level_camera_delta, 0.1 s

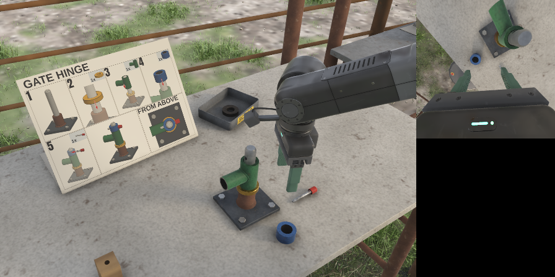R 168 581 610, 0 100 0, -9 0 100, 70. Camera 742, 0 62 78, 100 0 0

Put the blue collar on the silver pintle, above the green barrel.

R507537483500517500500
